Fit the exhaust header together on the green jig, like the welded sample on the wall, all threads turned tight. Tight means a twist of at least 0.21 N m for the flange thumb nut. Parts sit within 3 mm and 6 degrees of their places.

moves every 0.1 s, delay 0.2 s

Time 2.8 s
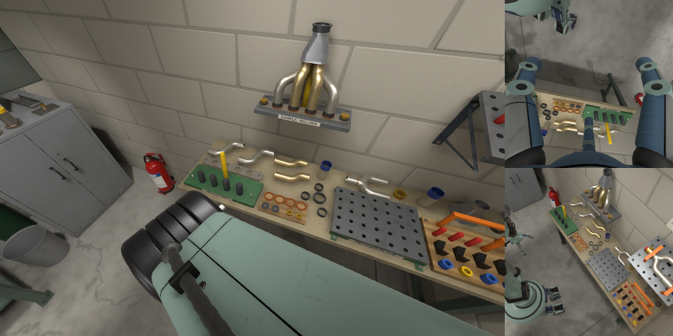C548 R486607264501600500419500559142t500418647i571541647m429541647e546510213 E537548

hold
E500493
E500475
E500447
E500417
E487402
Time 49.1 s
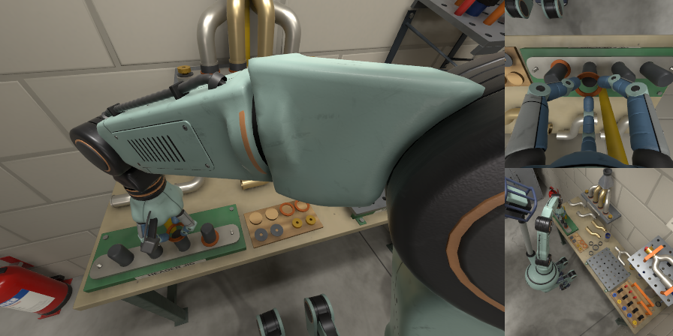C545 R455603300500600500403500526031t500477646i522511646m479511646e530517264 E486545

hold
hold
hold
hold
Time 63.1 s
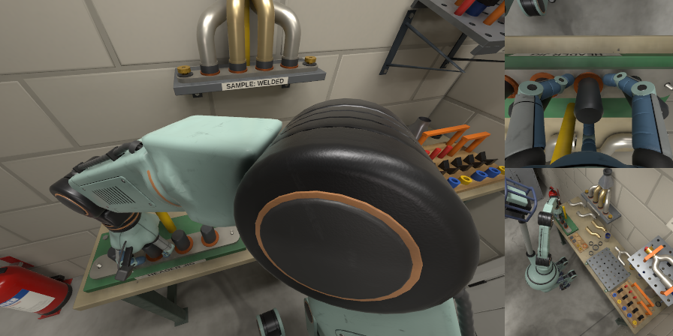C545 R438621296500600500403500525051t500466646i529516646m471517646e514526268 E486545

R500488500
R500477500
R501469499
R503467493500498499500
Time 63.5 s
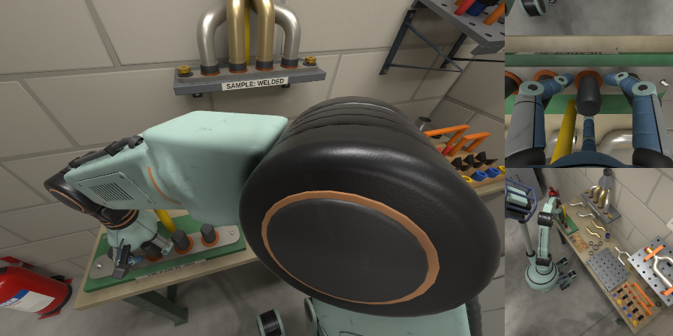C545 R438616296500600500403500526053t500466647i530518647m470517647e515524267 E486545

R507468487501497499500
R517478483502495499500
R530488484502494500500
R542495496501495500500
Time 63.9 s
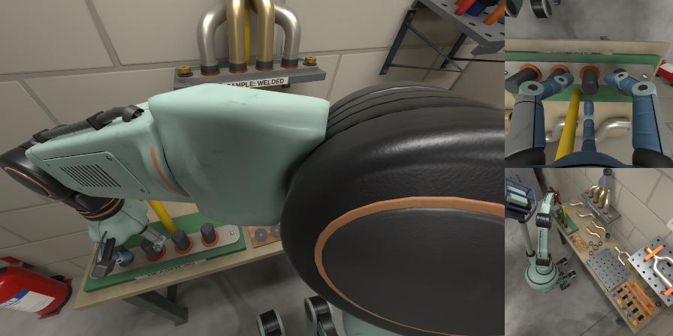C545 R442603291501600502402500521053t500465647i530518647m470517647e522520264 E486545

R549498510500496500500
R551500519
R551501523499499500500
R550502525499499500500
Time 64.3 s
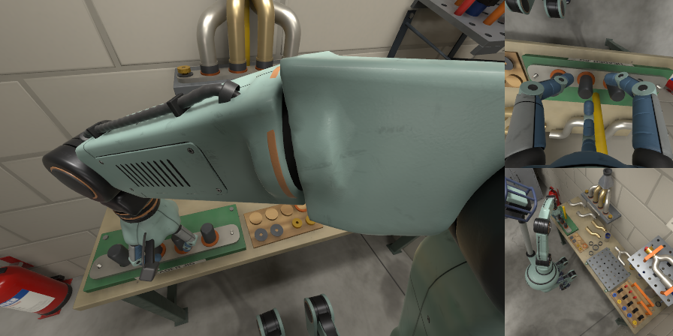C545 R462602294499600503401499515053t500465647i530518647m470517647e539514259 E486545

R549503527500499500500
R549503527500499500500
R549504526
R549506525500499499500
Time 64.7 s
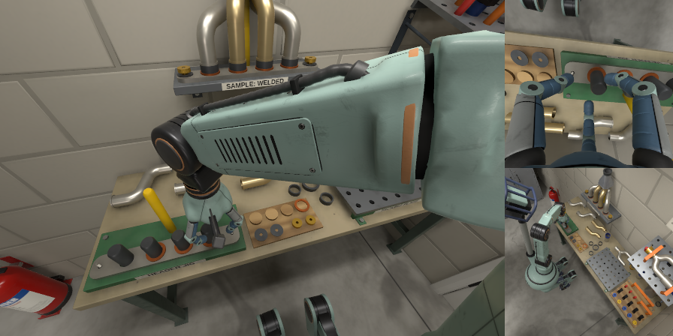C545 R484603305498600502401498513053t500465647i530518647m470517647e550511254 E486545

R549507525
R549507525500499499500
R550508525
R550508525501498498500
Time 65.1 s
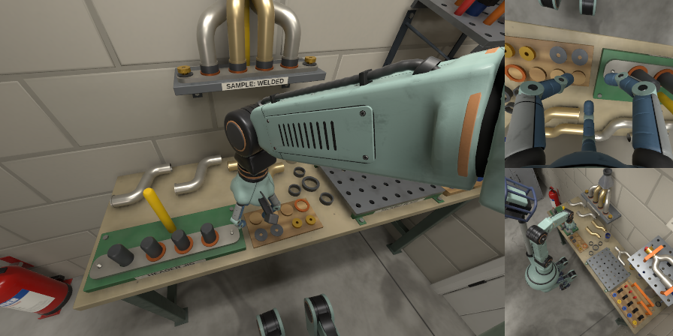C545 R505606316498600501401498512053t500465647i530518647m470517647e552510249 E486545

R550508526
R548510527500499498500
R547512526500499499500
R541516523500499499500
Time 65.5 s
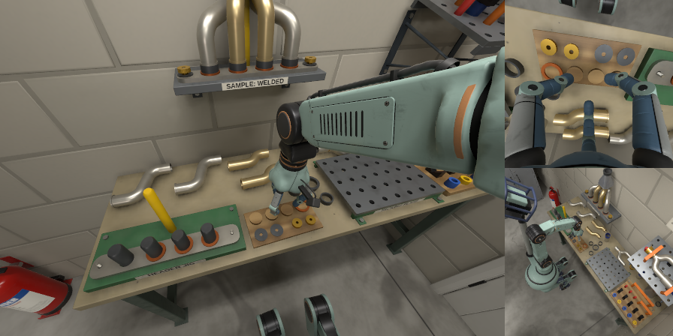C545 R527609326499600501400499510053t500465647i530518647m470517647e549511250 E486545

R530519517
R516518510
R505514504
R500508500
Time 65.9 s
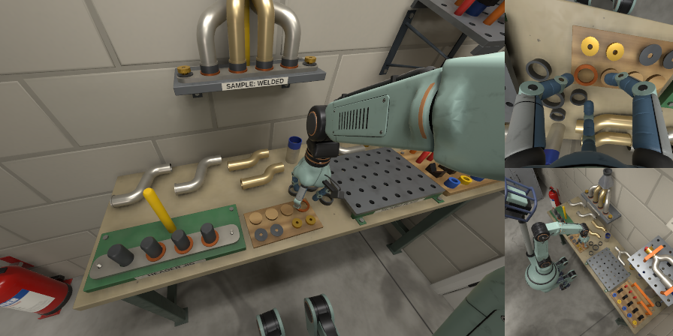C545 R540617334499600500400499509053t500465647i530518647m470517647e548512257 E486545

hold
R500500500
hold
hold
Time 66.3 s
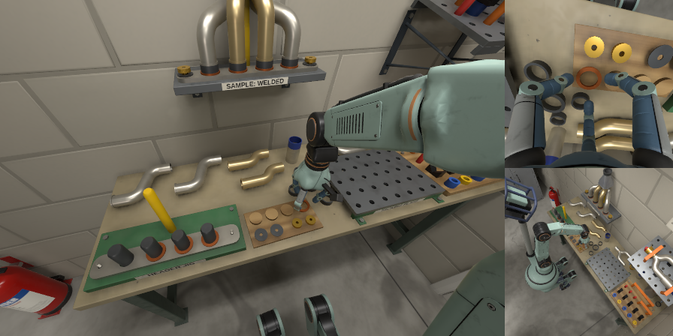C545 R541619334500600501400500509053t500465647i530518647m470517647e548513258 E486545

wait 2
R500506500
R500513500
R500515500
R500514500
R500509500
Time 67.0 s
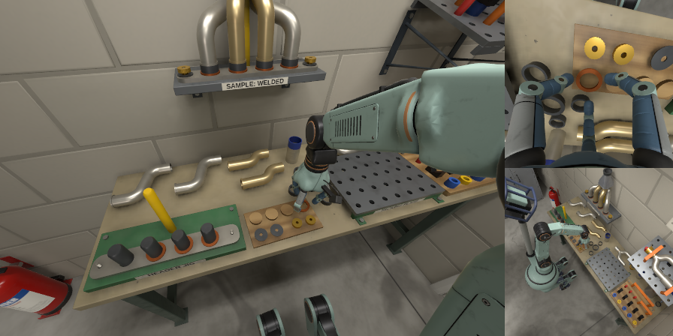C545 R541622334500600500400500509053t500465647i530518647m470517647e547513261 E486545

hold
hold
hold
hold
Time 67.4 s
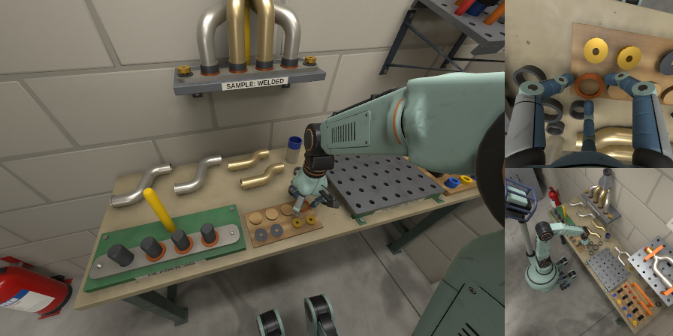C545 R541625334500600500400500509053t500465647i530518647m470517647e547514262 E486545

Rt500506500i495497500m504498500
hold
Rt500506500i495497500m504498500
Rt500506500i495497500m504497500
Rt500501499i499499499m504497500
Rt500503499i496497498m503498499
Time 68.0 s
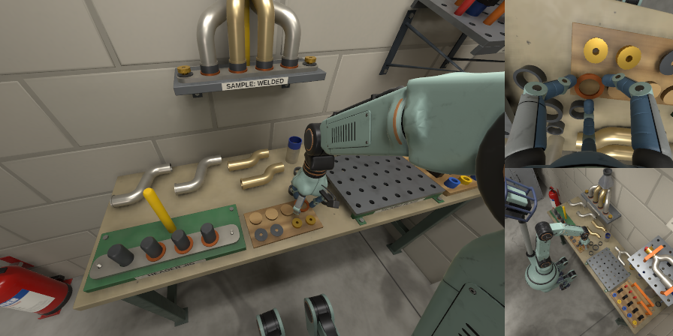C545 R541625334500600501400500509044t500471647i526516647m474515647e547514262 E486545

Rt500506497i492495496m507496497
Rt500510497i488493496m510495496
Rt500509497i490494497m509495497
Rt500506498i493496498m506497498
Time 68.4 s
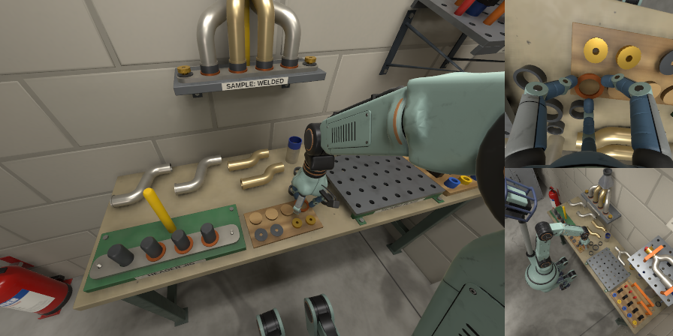C545 R541625334500600501400500509040t500473646i525515646m476514646e547514262 E486545

hold
Rt500502499i494497498m505498498
R500503500t500503500i493496498m506497498
R500502500t500504499i492495497m507496497
R500498500
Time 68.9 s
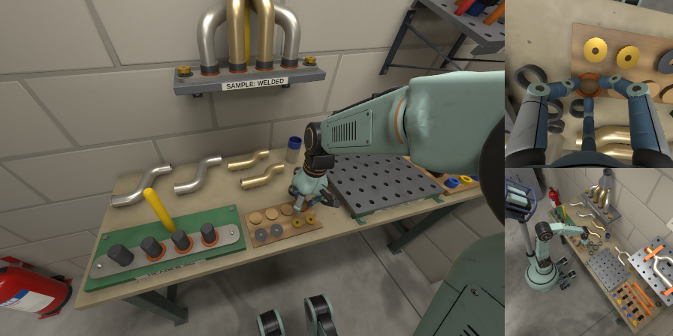C545 R540625334500600501400500509032t500477645i522513645m478512645e547514262 E486545

R498492499
R490482494m507497498
R480476488t500503499i496497498m505498498
R468477481500501500500
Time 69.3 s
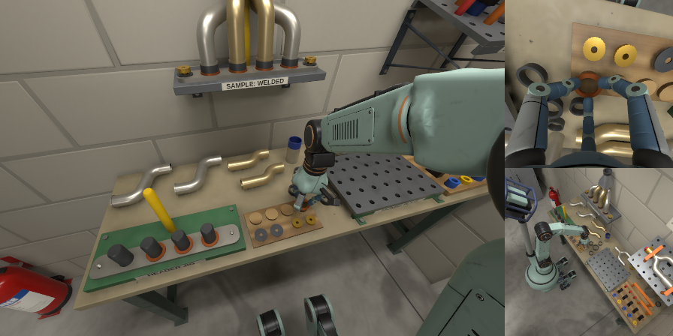C545 R539621333500600501400500509032t500477645i520512645m478512645e547513259 E486545

R459482477500502500500i495497498
R456485475500502501500m505498498
R455487474499502501500t500504499i494496498m507497498
R455487474t500505498i493496497m508496497
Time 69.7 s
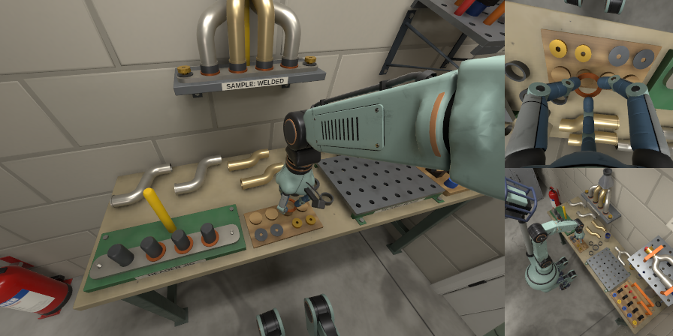C545 R522612323500600502401500511032t500477645i520512645m478512645e550511250 E486545

R454488475499501501500t500506498i492496497
R454488475500502501500
R454488475
R453489475499501502500
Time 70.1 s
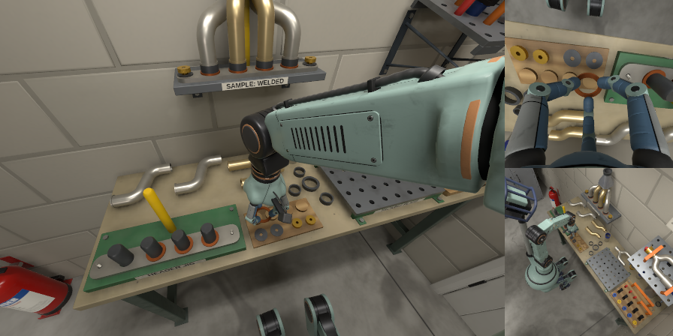C545 R503607312500600502401500514032t500477646i520512645m478512645e553510249 E486545

R453491476499502502500
R452492476
R451493476500502501500
R451494478
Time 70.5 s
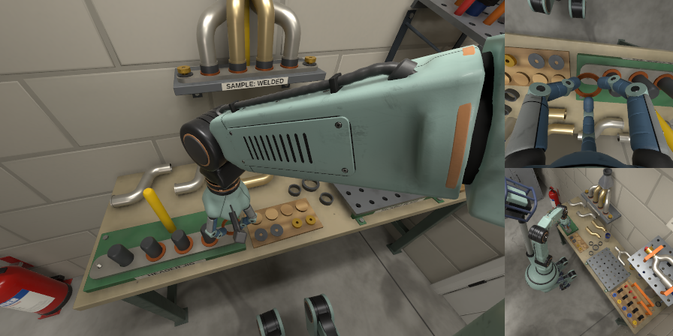C545 R482602301499600502401499516032t500477646i520512645m478512645e550511254 E486545

R450495479500502501500
R450497482
R448498485499502501500
R447499490499503501500
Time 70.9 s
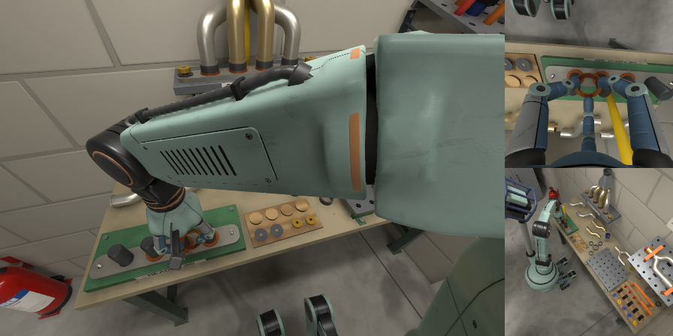C545 R460600292499600503402499519032t500477646i520512645m478512645e539514259 E486545

R447499494
R448501498499502500500
R448503502499503500500
R455507504
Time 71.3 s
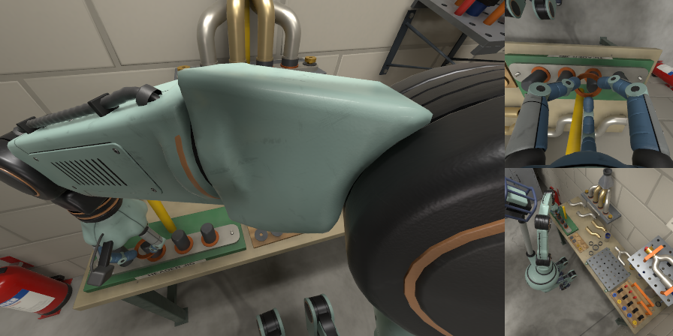C545 R437599289500600502403499522032t500477646i520512645m478512645e519521264 E486545

R465510505500502501500
R480512504
R493512502
R500506500t500505498i494497497m506497497
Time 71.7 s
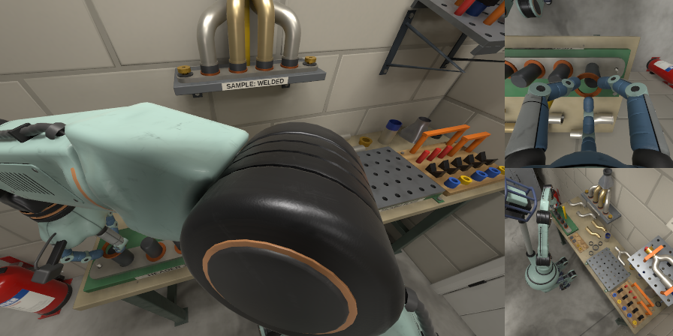C545 R422603291500600501403500525032t500477646i520512645m478512645e505530266 E486545

Rt500503498i496498498m505498498
hold
Rt500503499
hold
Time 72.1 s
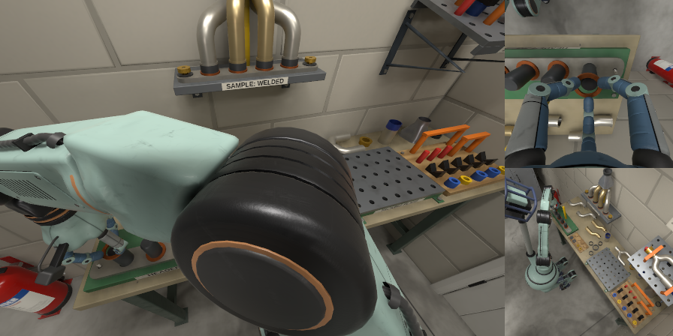C545 R422605291499600501403499525032t500477645i520512645m478512645e505530266 E486545

hold
hold
R499502500
R498504500
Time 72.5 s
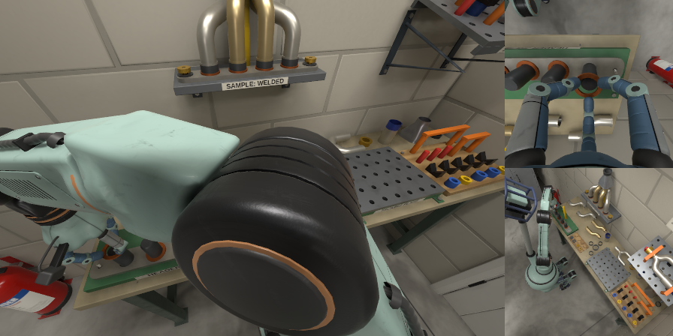C545 R422605291499600501403499525032t500477646i520512645m478512645e505530266 E486545

R498507500
R498510500501500499500
R499516500
R499522500
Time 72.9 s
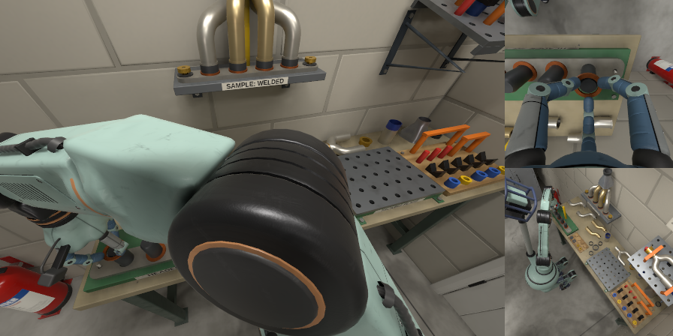C545 R421608291500600502403499526032t500477646i520512645m478512645e503531266 E486545

R500525501i495497498
R500526501i496498499
R500520500
R499513500i495497498
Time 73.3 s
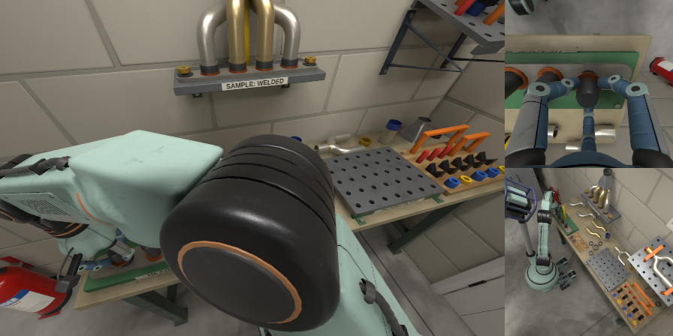C545 R421618291500600502403500525032t500476646i521512645m479512645e501532267 E486545

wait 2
R500502501
Rt500501499i498499499m502500499
Rt500494501i504503501m496503501
Rt500490501i508505501m492505501
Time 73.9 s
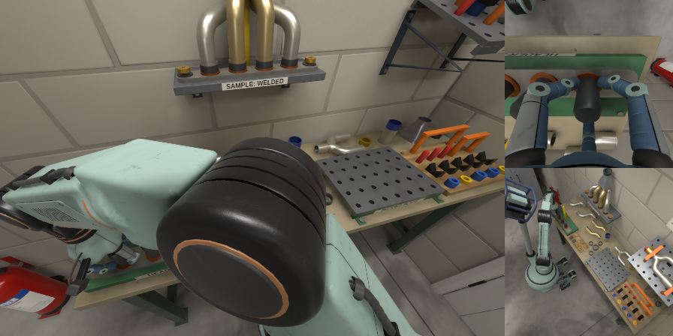C545 R421621291500600502403500525032t500476645i521512645m479512645e501533268 E486545

Rt500489501i510506501
Rt500490501i507504501
Rt500495501
Rt500499501i503502501
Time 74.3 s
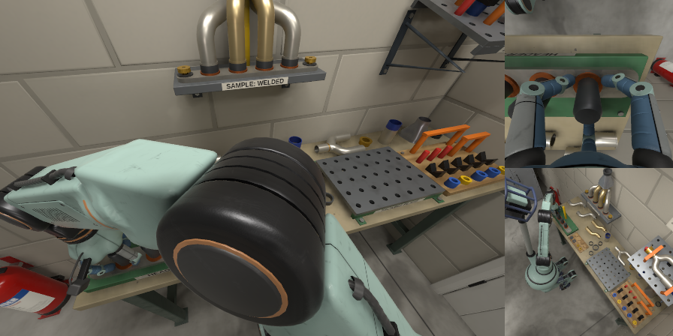C545 R421621291500600502403500525050t500465646i528516646m472517646e501533267 E486545

Rt500501500i503502501
Ri503502501
Rt500501500
Rt500501500
hold
R499500500t500505500i498499501m503498501
R499495499t500504499i496498499m504498499
R500489499t500507498i491495497m508495498
R500478500t500509497i487492495m512493496
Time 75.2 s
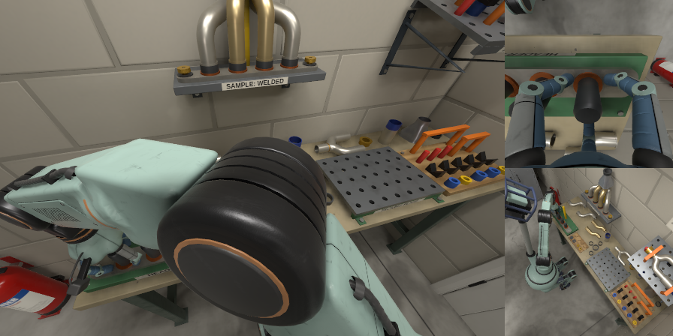C545 R421621291500600502403500525049t500468647i529517647m472516647e501533267 E486545

R501470500i490494497m509494497
R506467498t500497502i505503503m496502502
R514469497500501500500t500494503m493504503
R529476495t500495502i508504502m493504502
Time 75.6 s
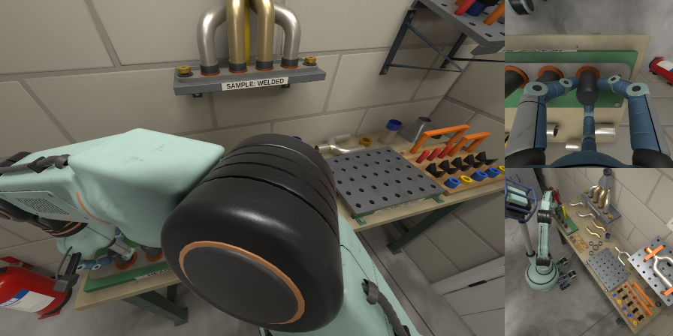C545 R421611291500600502403499525030t500476644i519511644m480512644e504530266 E486545

R543486493501502500500i503502501m497502501
R552492495501503500500
R553495500500503500500i499500500m501500500
R552497505499503500500
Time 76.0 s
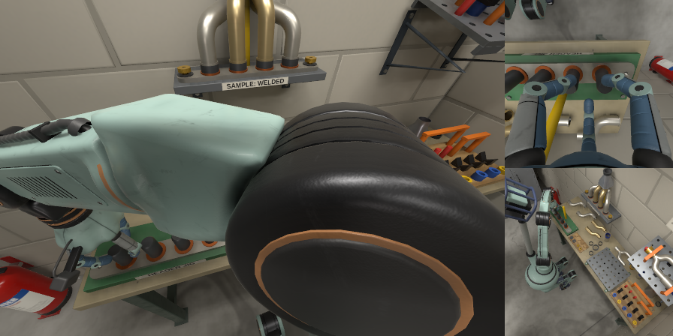C545 R436602289499600504404498528045t500470647i527515647m474515647e521520263 E486545

R552499508499503500500
R552500512500503499500
R550502515500503499500
R550505517499503499500
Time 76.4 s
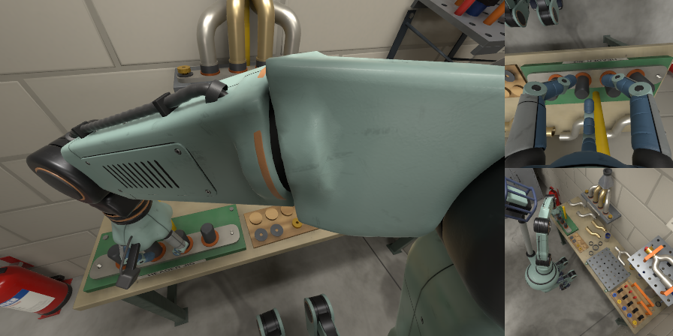C545 R459601291498600503405497532044t500470647i526515647m474515647e540514259 E486545

R550508518499503499500
R548510519500503499500
R547512520500503499500
R547515520499503499500
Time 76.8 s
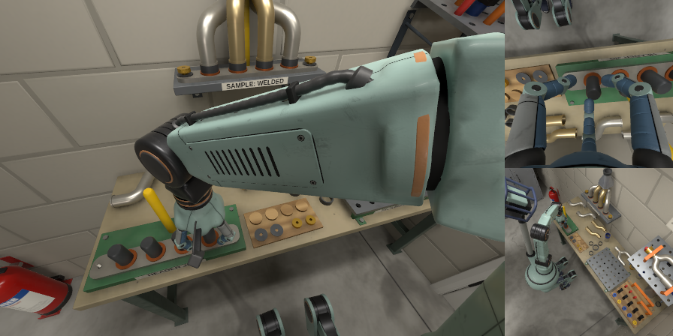C545 R481604299499600502407498536044t500470647i526515647m474515647e552511253 E486545

R545519519499503499500
R537523516500503499500
R527526512
R515522507500501499500
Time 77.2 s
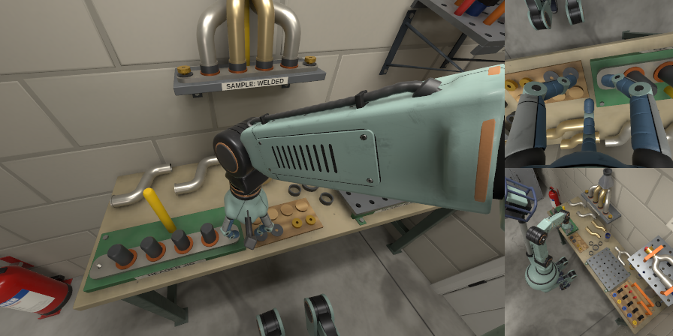C545 R501611307499600500409499541044t500470647i526515647m474515647e554510248 E486545

R504515502
R500507500
hold
hold
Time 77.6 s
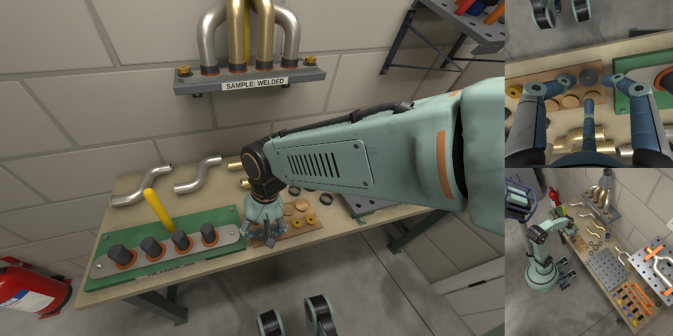C545 R507619309499600500409499542044t500470647i526515647m474515647e552511250 E486545

hold
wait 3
R500507500
R500513500
R500515500
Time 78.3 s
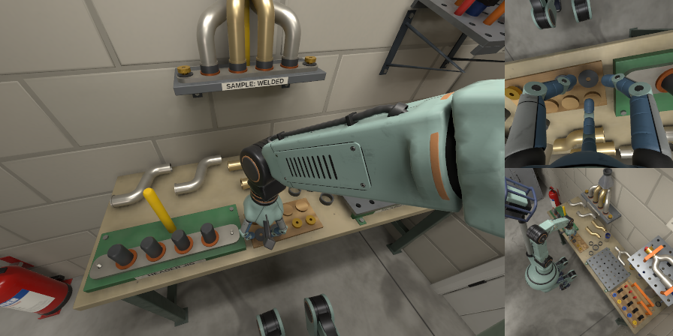C545 R507620309500600500409500542044t500470647i526515647m474515647e551511251 E486545

R500513500
R500508500
hold
Rm499500500
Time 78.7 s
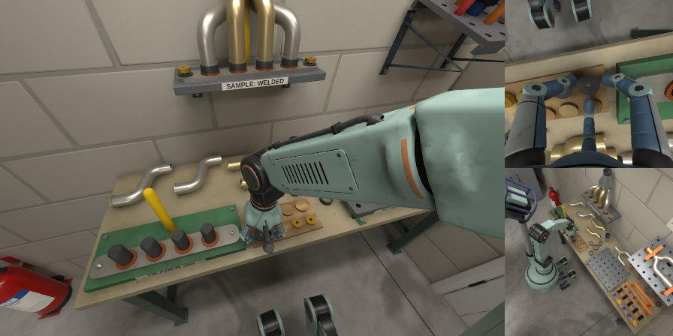C545 R507626309500600500409500542044t500470647i526515647m475515647e549511253 E486545

hold
Rt500505500i495497500m504497500
hold
Rt500505500i495497500
Rt500505500i495497500m504497500
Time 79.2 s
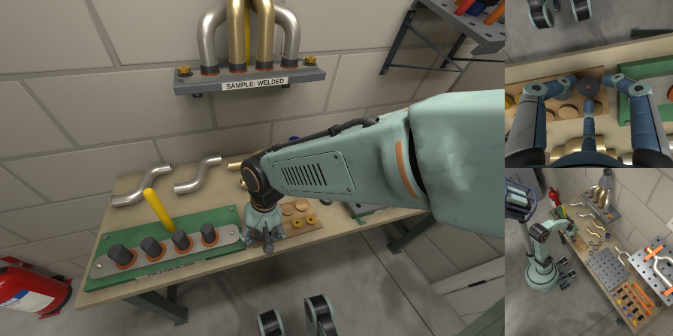C545 R507626309500600500409500542039t500473647i524514647m476514647e549511253 E486545

Rt500505500i495497500m504498500
Rt500502499i497498498m502499499
Rt500505497i493495496m506497497
Rt500508496i489493494m510494495
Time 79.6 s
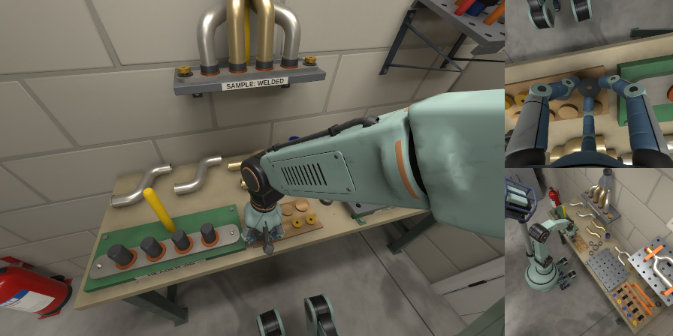C545 R507626309500600500409500542032t500476647i520512647m479512647e549511253 E486545

Rt500505498i493495497m507496497
Ri494497498m505498498
Rt500503499i495497498m505498498
Ri494497498m506497498
Rt500504499i492496497m507497497
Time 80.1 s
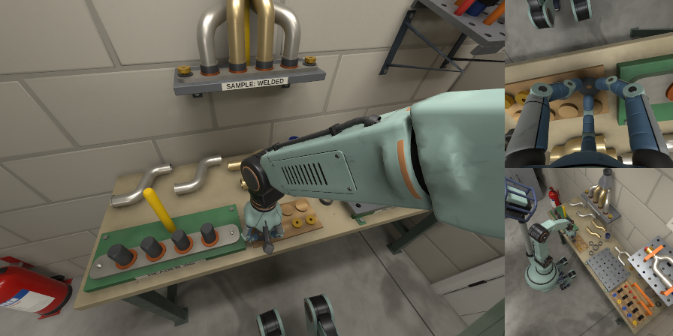C545 R507625309500600500409500542023t500482644i517509645m482509645e549511253 E486545

Rt500504499i491495497m508496497
R501498500
R500492499500499500500i491495496
R495482499500495500500
R489476500500490499500
R480477500500480499500
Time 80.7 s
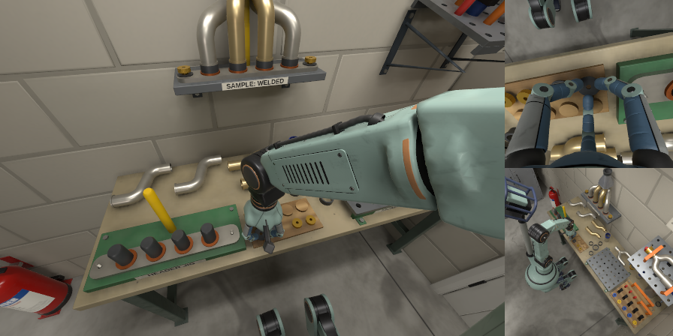C545 R506623309500600500409500540022t500482645i517509646m482509645e551511251 E486545

R472483500500472500500
R467488500499469499500
R467492500499469499500
R474499500499475500500
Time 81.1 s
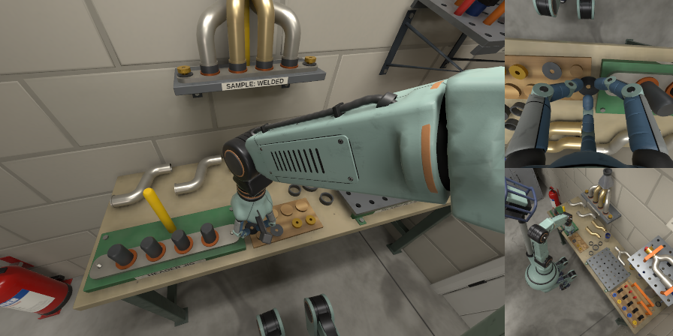C545 R497614309501600500400501508022t500482645i516509646m482509645e549512254 E486545

R483506500500482500500
R491510500500491500500
R497510500500497500500
R500506500
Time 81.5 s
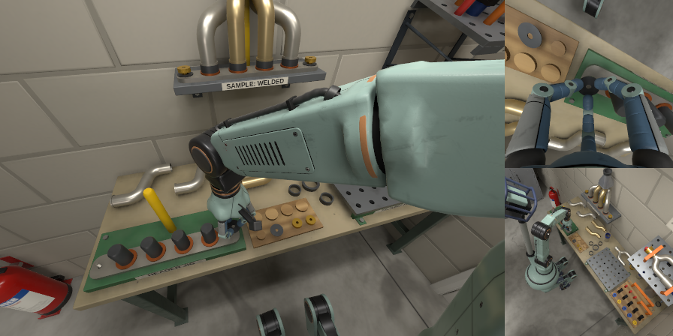C545 R487614309502600500403502475022t500482645i516509646m482509645e544513259 E486545

hold
hold
hold
hold
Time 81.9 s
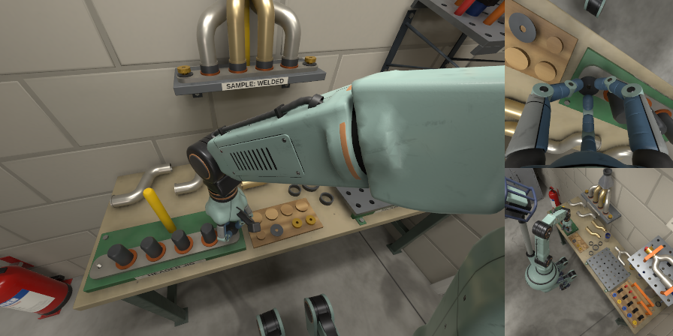C545 R486616309502600500404502474022t500482645i516509646m482509645e544513259 E486545

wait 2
R500505499500500501500
R500510499501500502500
R499513499
R500513500
R500509500
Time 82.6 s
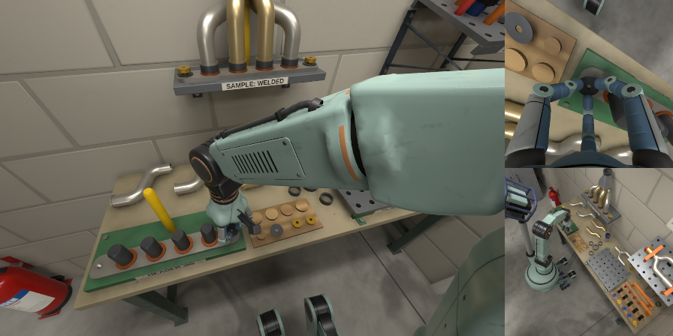C545 R486619309500600501404501474022t500482645i517509646m482509645e543513260 E486545

R500503500
hold
hold
Rt500503499i493497497m507498497
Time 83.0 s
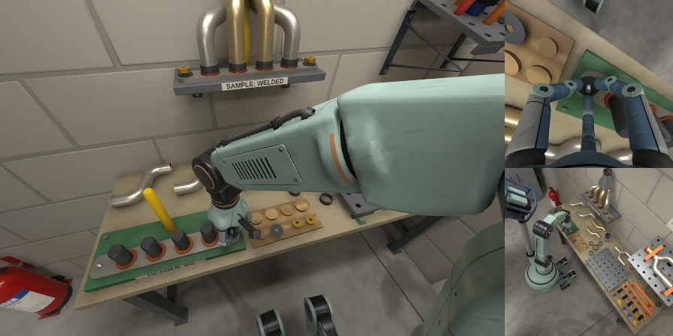C545 R486622309500600501404500474022t500481645i517509645m482509645e543514260 E486545

Rt500498500i499500499m502501499
Rt500492501i505504501m496504501
Rt500490502i508505502m494505502
Rt500490502i509506502m493506502
Rt500495501i509506502m492506502
Rt500499500i509506502m492506502
Rt500501500i508505502m492505502
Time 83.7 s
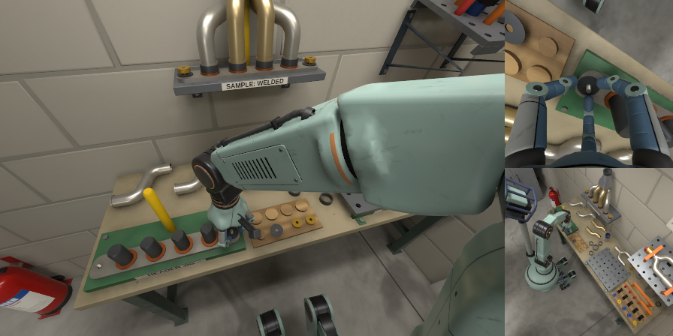C545 R486622309500600501404500474036t500471647i521512645m479512646e543514260 E486545

Ri507505502
Rm494504502
Ri506504503
hold
Ri505503503
R500500500t500498500i506504502m494503501
R500495500
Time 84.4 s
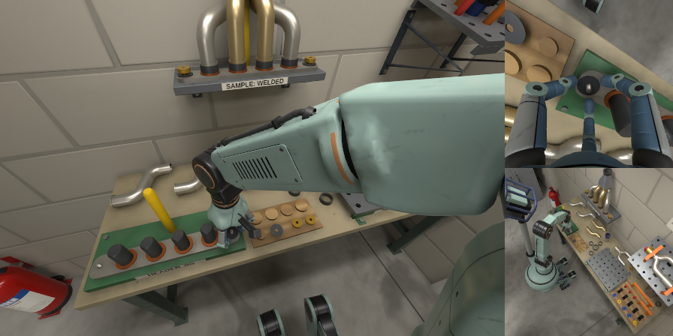C545 R486621309500600501404500474042t500472647i525514646m474515646e543514260 E486545

R503487500t500499500m499500500
R510478501i499499500m503498500
R523478503i496497499m504497499
R540485505
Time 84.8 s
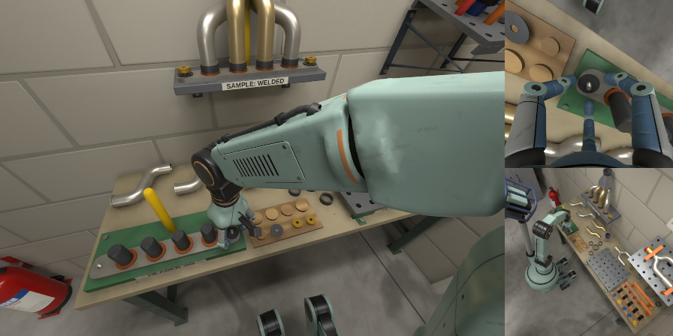C545 R487617309500600501404500474050t500470647i530518648m470517647e546513257 E486545

R551494506i497498499
R555499506m501500500
R548505506m501500500
R534513504
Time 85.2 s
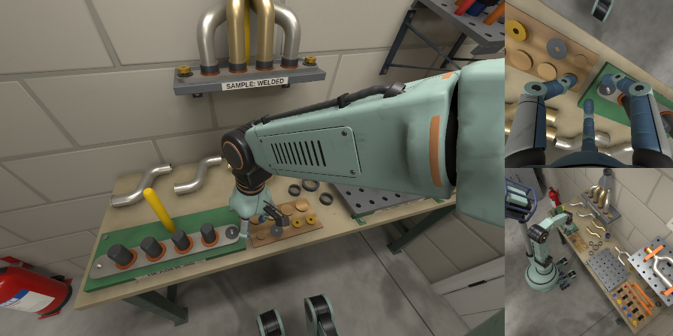C545 R505612311500600501404500474044t500470647i526515647m473515646e553510247 E486545

R519517503
R508516502
R502511500500500500500
hold
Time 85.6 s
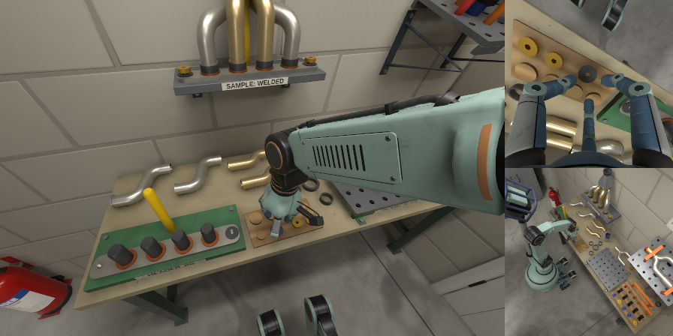C545 R518617313500600500404500474044t500470647i526515647m474515646e552510246 E486545

hold
hold
hold
hold
hold
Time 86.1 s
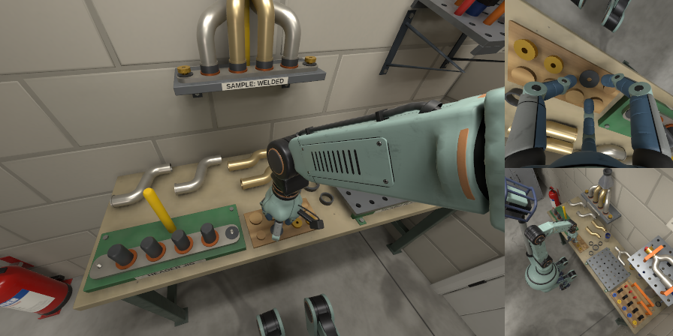C545 R518619312500600500404500474044t500470647i526515647m474515646e552510247 E486545

hold
R499506500
R499513500
R500515500
R500514500
R500508500
